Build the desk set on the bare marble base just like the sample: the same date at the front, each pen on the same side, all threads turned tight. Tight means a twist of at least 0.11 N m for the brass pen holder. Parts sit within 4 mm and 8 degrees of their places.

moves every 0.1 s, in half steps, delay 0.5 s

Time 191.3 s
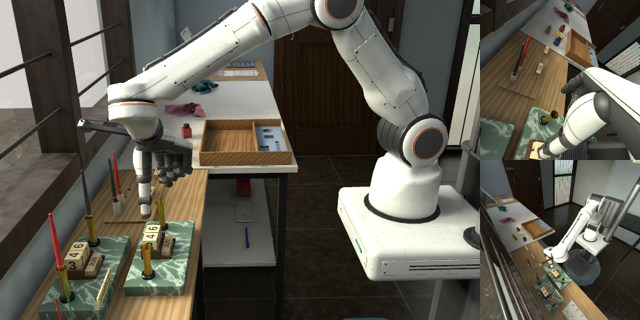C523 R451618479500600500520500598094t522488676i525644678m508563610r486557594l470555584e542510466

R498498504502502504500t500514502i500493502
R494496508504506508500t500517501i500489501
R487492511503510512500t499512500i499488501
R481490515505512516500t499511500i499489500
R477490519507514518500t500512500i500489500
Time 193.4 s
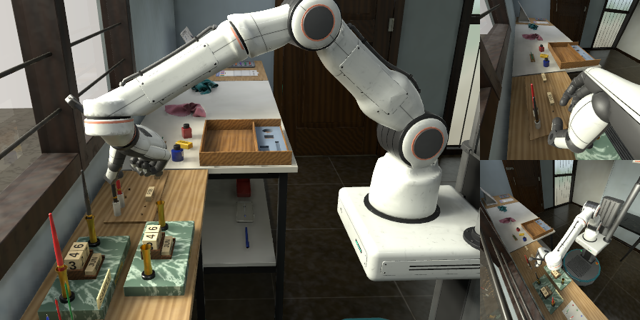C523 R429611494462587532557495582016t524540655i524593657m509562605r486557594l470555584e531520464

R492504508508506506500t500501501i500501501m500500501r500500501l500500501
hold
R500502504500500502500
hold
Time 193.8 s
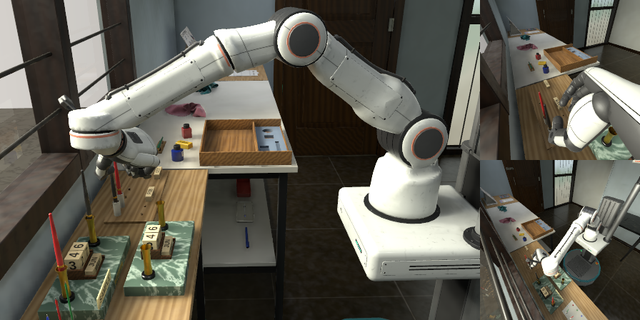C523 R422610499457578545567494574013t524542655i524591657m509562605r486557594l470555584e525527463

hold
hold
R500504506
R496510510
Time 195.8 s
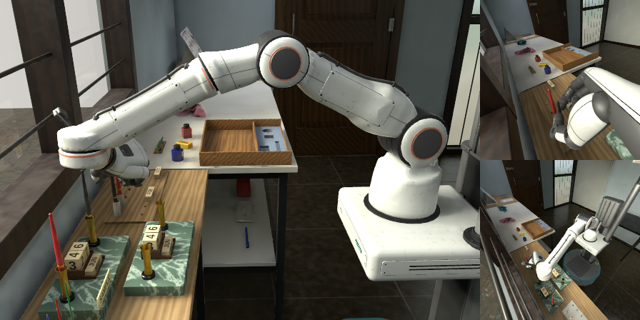C523 R416617505456574551572494569000t524551655i526579657m509562605r486557594l470555585e518537464

Ri501495498m500500495r500500496l501501496
R502494502m500500495r500500496l501501496
R502486502r500500496
R502474500m500500496r500501496l500501497
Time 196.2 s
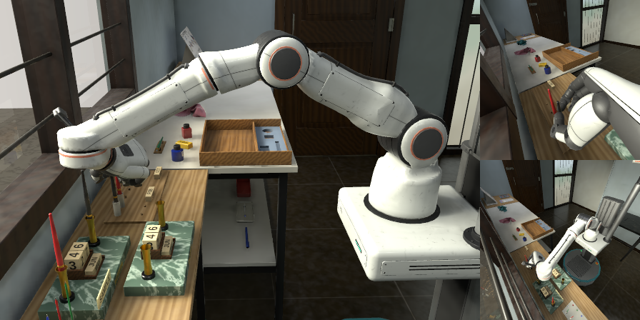C523 R416617505456574551572494569000t524551654i526577656m509562605r486557593l470555584e518537464

R502462500m500500496r500501496l500500497
R502452500m500500496r500501496l500501497
R504446498m500500496r499501496l500501497
R514452493m500501496l500501497
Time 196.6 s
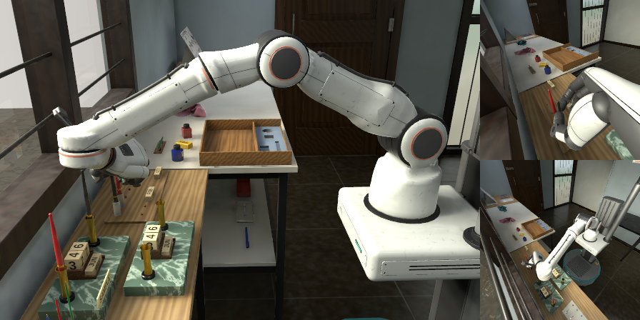C523 R416616505456574551572494569000t525552654i527576656m509562598r486557588l470557579e518536464

R529462483r499502498l500501498
R549464470m500502498l500501499
R566464457
R576464451498500500500r500502499
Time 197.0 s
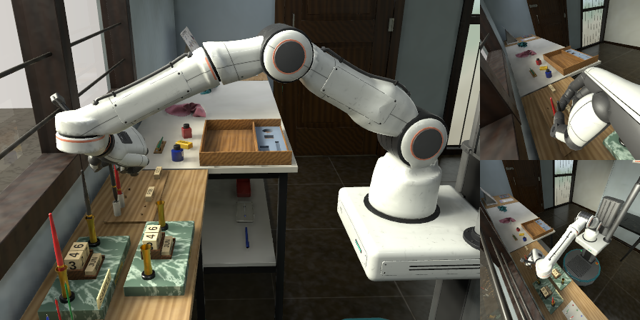C523 R417608505456574551572494569000t525552654i527576656m509562593r486558583l470558575e520534464

R578466449
R576472451
R572478455
R562484463
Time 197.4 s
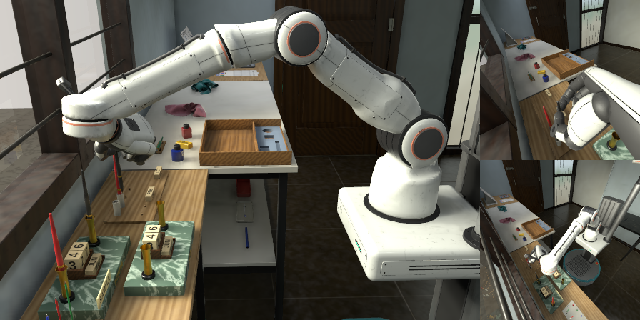C523 R424599500456574551572495570000t525552654i527576656m509564589r486560580l469559572e526526463

R551490468498502500500
R539498478
R527502485
R516504493
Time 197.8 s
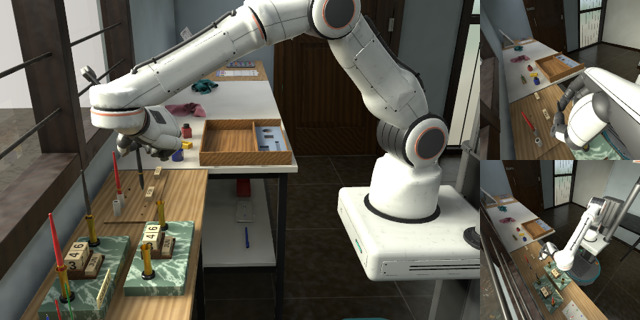C523 R440592489455574550571496570000t525552654i527576656m509564589r486561580l469560572e539513461

R508504498
hold
hold
hold
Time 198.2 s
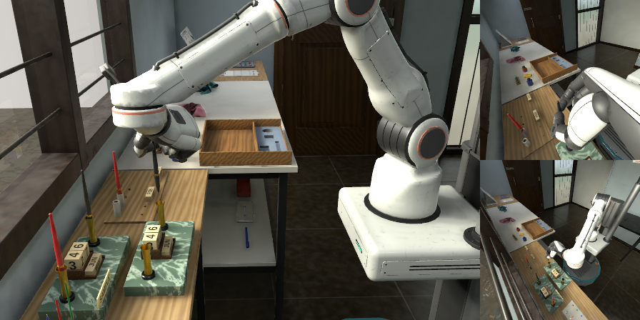C523 R450591482455574550571496570000t525552654i527576656m509564589r486561580l469560572e547508459

R500508500498500502500
R500518500
R500526502498500502500
R502530502
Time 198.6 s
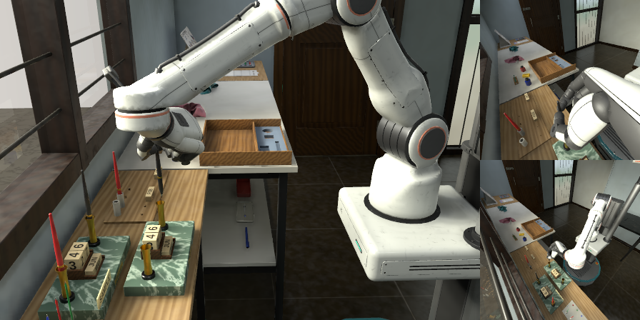C523 R451592482455574550572496570000t525552654i527576656m509564589r486561580l469560572e547508459

R502536502
R502536500
R502532500
R504526502
R504520502
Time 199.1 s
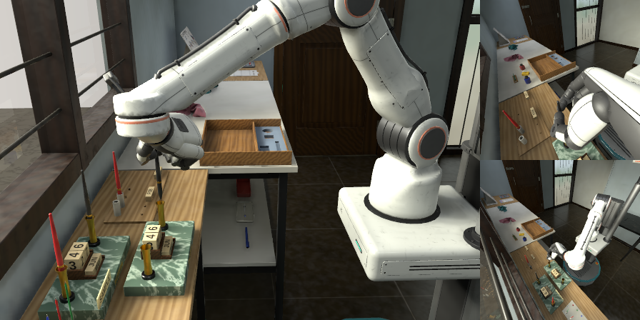C523 R451596481455574549572498570000t525552654i527576656m509564589r486561580l469560572e546509459

R502512502
R502508500
R502504502
R502502502
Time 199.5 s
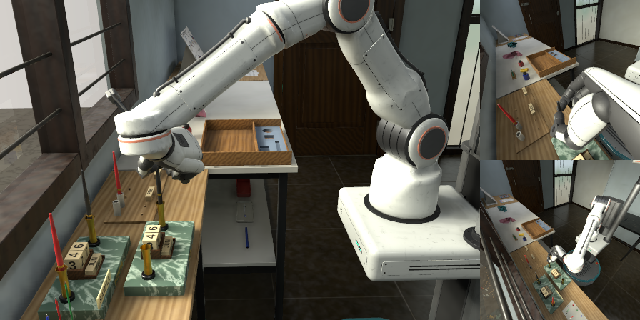C523 R451603481454574549572498570000t525552654i527576656m509564589r486561580l469560572e543511458

hold
hold
R502500502t501504499i501497499
Rt500501500i500499500
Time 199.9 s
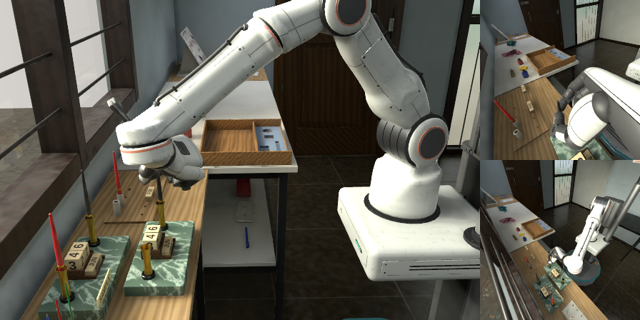C523 R451607481454574549572498570000t525552654i527576656m509564589r486561580l469560572e542512457

R502498502t500499500i500501500
Rt500499500
Rt500498500i500502500
Rt500497500i500502500
Rt500494501i499508500m500499502r500499502l500499502
Rt500492500i498511500m500499508r500500505l500500504
Rt499496500m500499508r500497508l500498505
Rm500500509r500498505l501497508
Rm499499508r500496506
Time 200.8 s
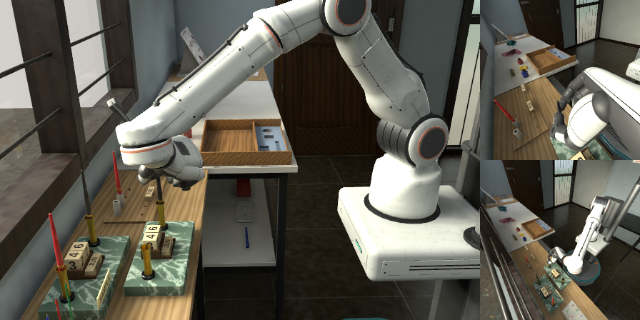C523 R451607481455574549572498570000t525550654i527577656m509564589r486561580l469560572e542512457

Rm499500503r500498505l501498504
R504498500t500500501m500500503l501500502
R506494498m500500503r500500503l501500502
R508486494r500501502
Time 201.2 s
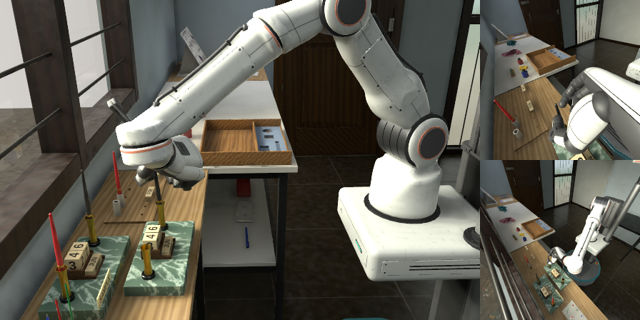C523 R451607481455574549572498570011t525543654i525588656m509563596r486560585l469559576e542512457

R513478489
R517466485i500501500
R517450483
R505434484
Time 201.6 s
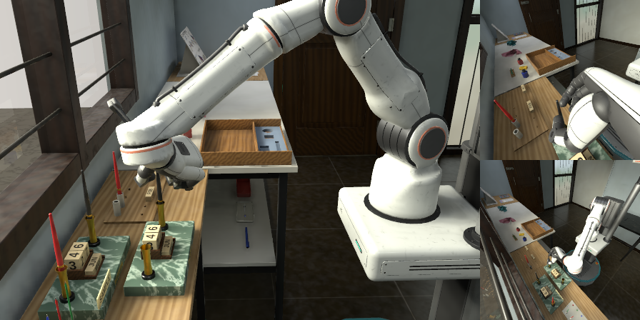C523 R451607481455574549572498570011t524543654i525590656m509562602r486556592l469555583e542512457

R491426486
R470426493502500500500
R450430504
R433446517502500498500
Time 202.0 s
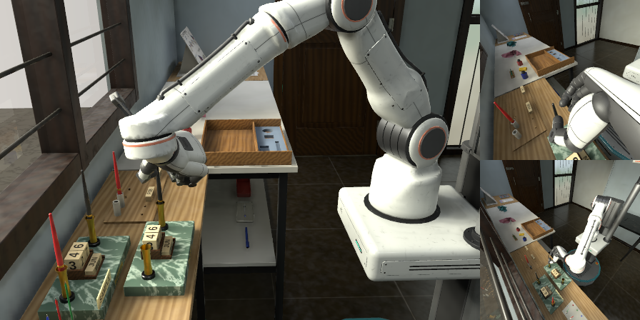C523 R453603479454574549572498570011t524543655i525590657m509562605r486557593l470556584e545510457

R421462531504500500500
R422484543504500500500
R432504551
R445524560504498502500
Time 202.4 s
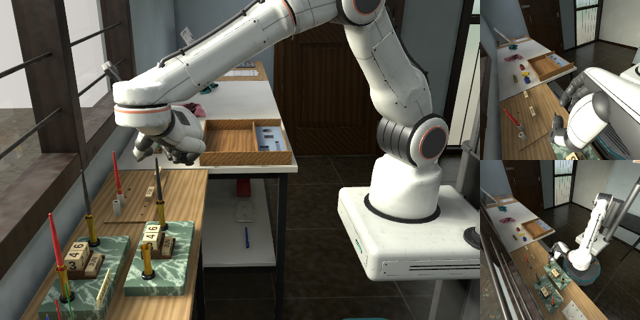C523 R451587475454574549571498570012t524543655i525591657m509562605r486557594l470556584e548508457

R461546566504498502500
R475562571
R485572571502500500500
R489572566
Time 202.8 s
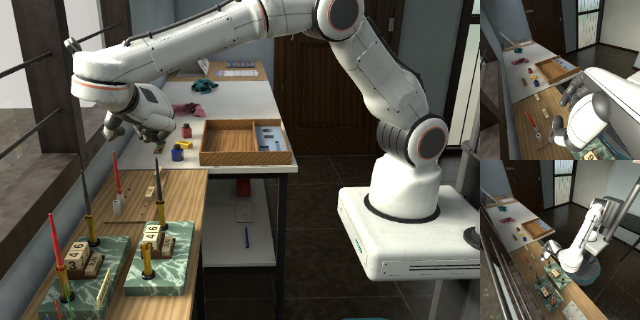C523 R436579480456575550572496569012t524543655i525591657m509562605r486557594l470556584e538515457

R487574560
R486566551502498500500
R484556543
R487542533
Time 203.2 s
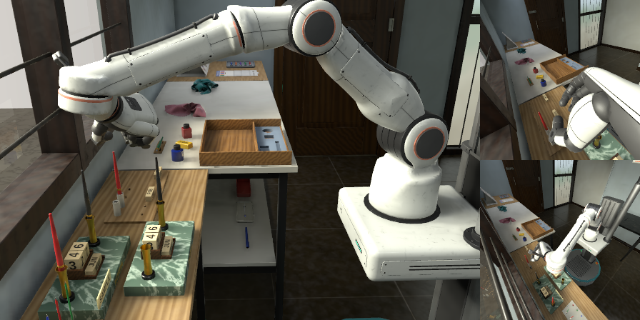C523 R426588494456574551572494569012t524543655i525591657m509562605r486557594l470556584e530521461

R489530524
R493518516
R496510510
R500504504
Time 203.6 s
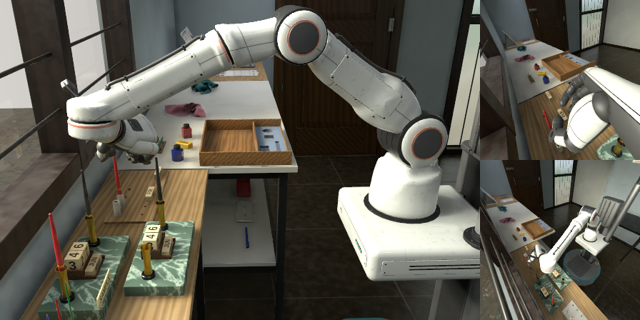C523 R423603506456573552572493569012t524543655i525591657m509562605r486557594l470556584e525526465

hold
hold
hold
R498504506
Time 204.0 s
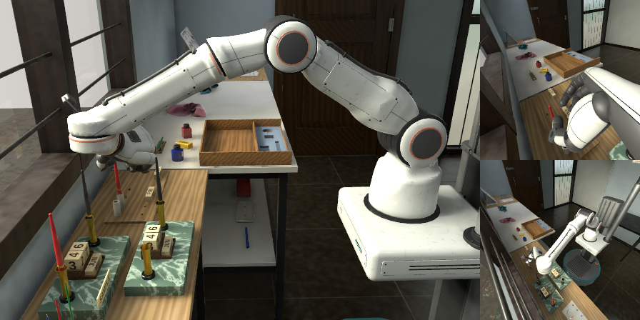C523 R420610512456573552571493570012t524543655i525591657m509562605r486557594l470556584e522530467

R493510512
R489516514
R489514514498500500500
R491512512
R494510510t500503500i500497500
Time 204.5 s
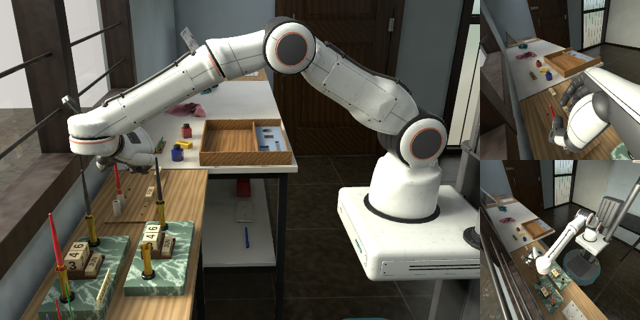C523 R420611512456573552571493570012t524543655i525591657m509562605r486557594l470556584e522531467

R498508508500500498500t500505500i500495500
R500504506i500495500
R500500504t500503500i500495500
Rt500502500i500495500
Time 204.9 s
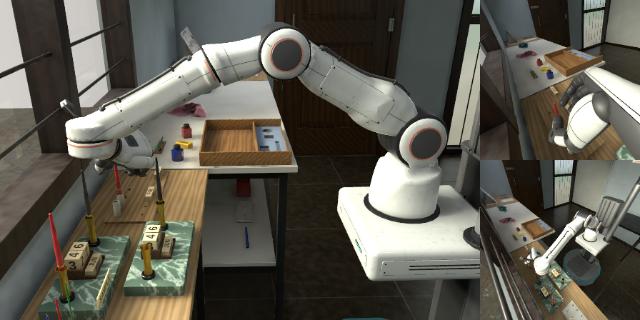C523 R417614515457573552571493570012t524543655i525591657m509562605r486557594l470556584e520534468

Rt501502500i501494500
Rt500503500i501494500
Rt500504500i501494500
Rt500504500i501494500
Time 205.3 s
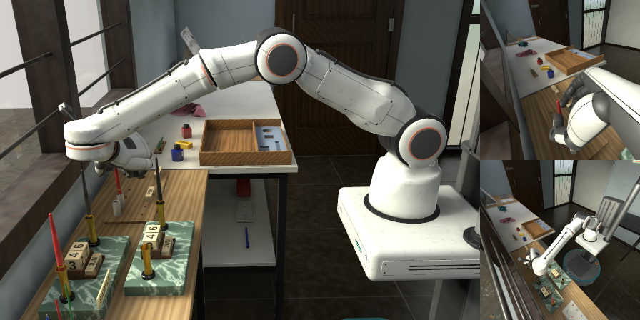C523 R416616516457574552572492569006t524548655i525587657m509562605r486557594l470556584e518536469

Rt500504499i500495499
Rt500501498i500498498
Rt501503498i501496497m500500497r500500497l500500498
Rt501505497i501494496m500500495r500500496l501500496
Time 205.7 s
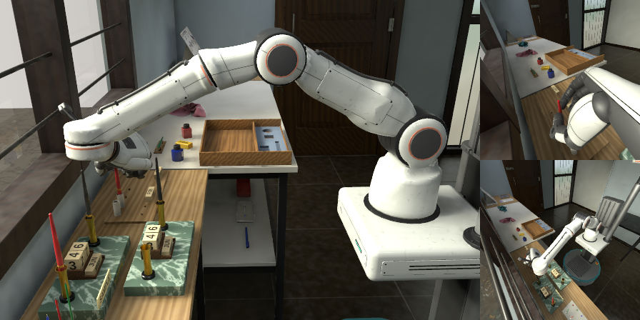C523 R416616516457574552571492570000t524550655i526581657m509562605r486557594l470556584e518536469

Ri501495497r500500496l501501496
R502494500t501506498i501495498m500500495r500500496l501501496
R502486500i501495498m500500496r500500496l501501497
R502472500m500500496r500501496l500501497
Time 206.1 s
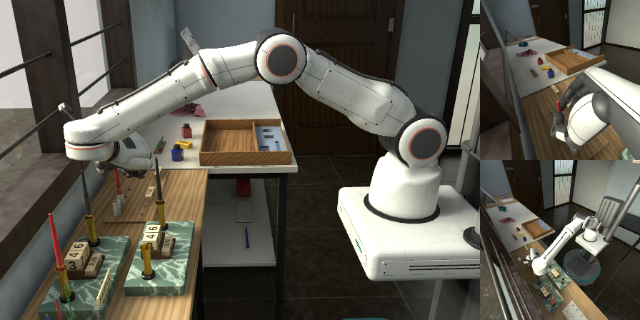C523 R416616516457574552571492570000t524553655i526577658m509562605r486557594l470556584e518536469

R500458500m500500496r500501496l500501497
R500438498
R504426494m500500496r499501496l500501497
R511420478500494502500m500500496l500501497
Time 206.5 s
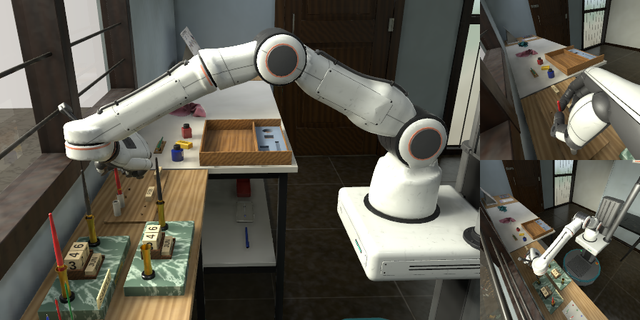C523 R416616516457574552571492570000t524553654i527576656m509562600r486557589l470556580e518536469

R520420461500490502500
R531426439500488500500m500502498r500502498l500501498
R535438425500486500500
R540448418498484500500
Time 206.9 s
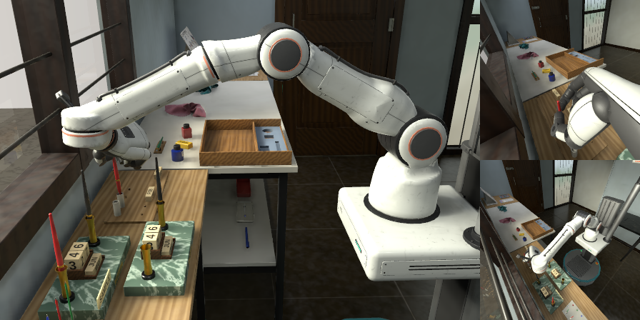C523 R416608516457574552571492570000t524553654i527577657m509562594r486558584l470558576e520533469

R542456416498486500500
R544464412500486500500
R544470406500486500500
R544476408498486500500
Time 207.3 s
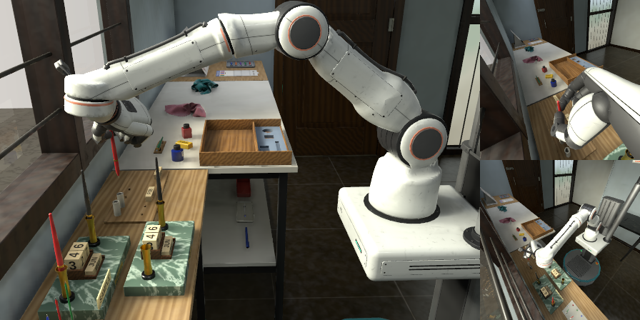C523 R419591507453574549567493574000t524553654i527577657m509563590r486559580l469559573e529522466

R544482406498484500500
R546490406498484500500
R546494406498486500500
R544502408498486500500
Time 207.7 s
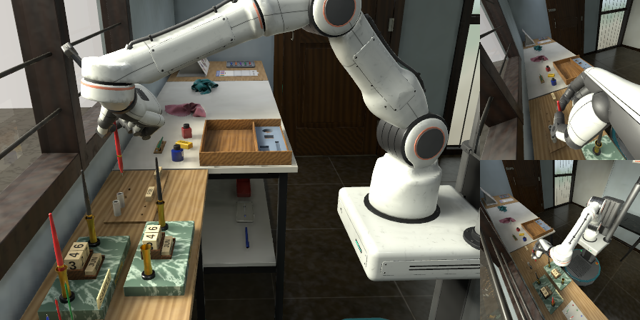C523 R428581488447574542557494582000t524553654i527577657m509564589r486560579l469560572e541512461

R544510406498484500500
R542522412498484500500
R540532420498484498500
R531544439498486498500
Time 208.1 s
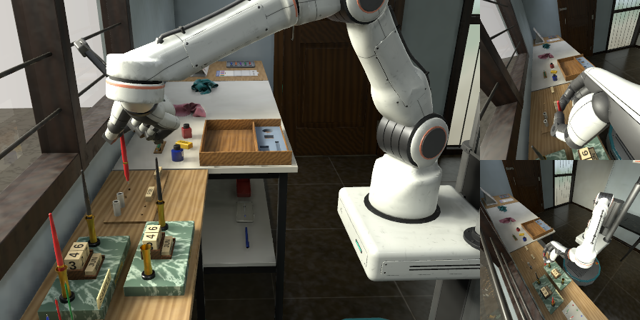C523 R437577467442574535547495588000t524553654i527577657m509564589r486560579l469560572e551506457

R522548459496488500500
R513542479496492500500
R508532490498494500500
R504520498
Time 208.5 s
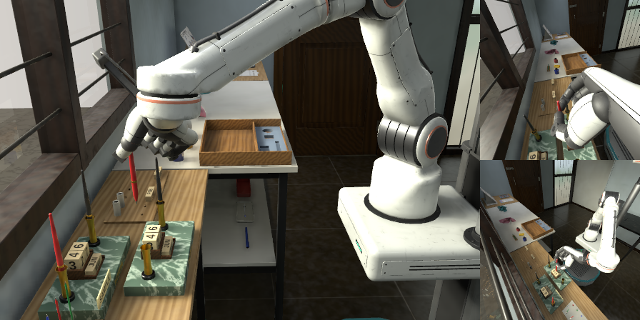C523 R446579446438574528537495593000t524553654i527577657m509564589r486560579l469560572e557504452

R502510502
hold
hold
hold
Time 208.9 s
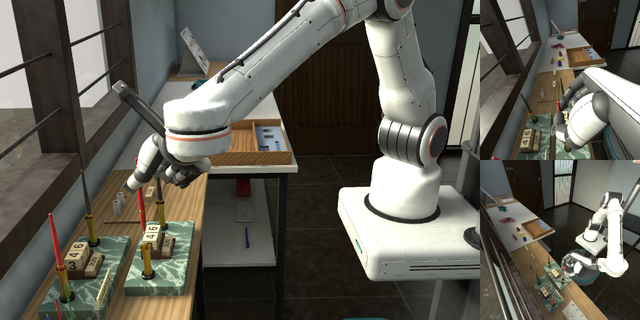C523 R450589435436574522529496596000t524553654i527577657m509564589r486560579l469560572e559505448

R502498502
hold
R500506502498500500500
R500514504496500500500
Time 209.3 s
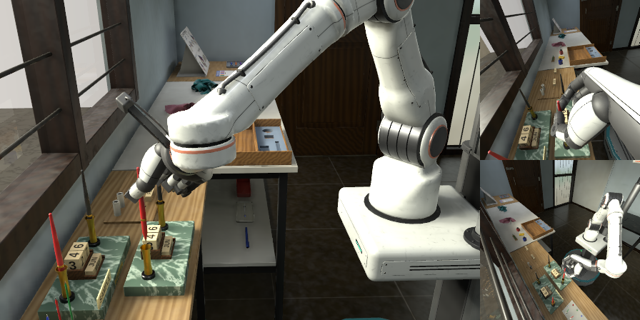C523 R451592434436574521528496596000t524553654i527577657m509564589r486560579l469560572e558505448

R500524504
R502532502498498500500
R502536502
R502536502
R502532502
R502526502
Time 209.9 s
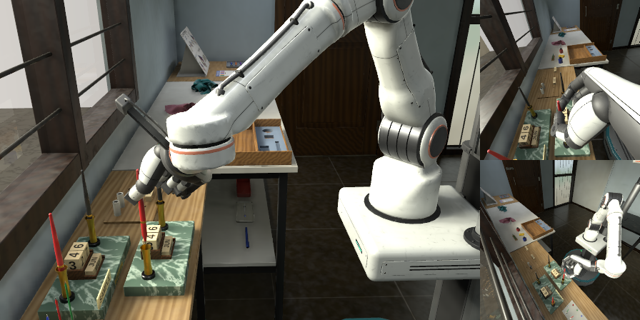C523 R450594435436574520528498596000t524553654i527577657m509564589r486560579l469560572e558505448

R504520502
R502512502
R502506502
R502504502
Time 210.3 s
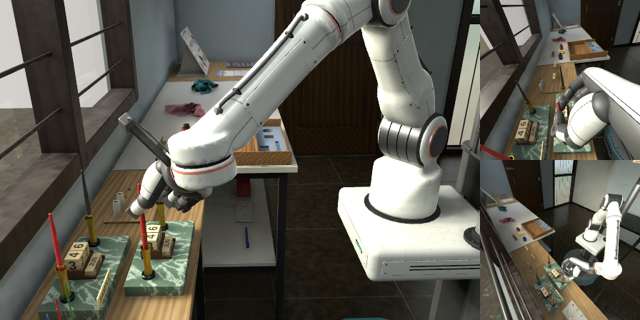C523 R450602435436575519527498596000t524553654i527577657m509564589r486560579l469560572e556507446

hold
hold
Rt500503499i500497499
R502500502t499500500i500500501
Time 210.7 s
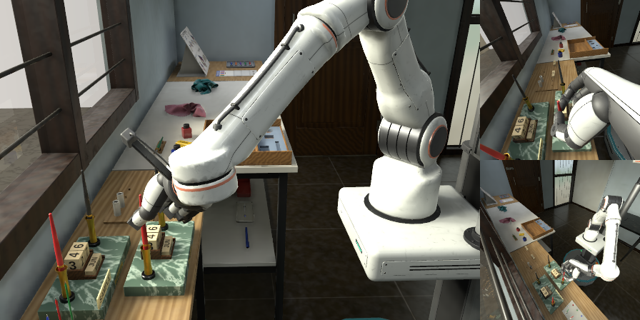C523 R450607434436574519527498596000t524553654i527577657m509564589r486560579l469560572e554508445

Rt500499500i500501500
Rt500498500i500502500
Rt500498500i500502499
Rt500497500i500503500
Rt500492500i499510500m500498506r500500504l501498504
Ri498510500m500499508r500498505l500498504
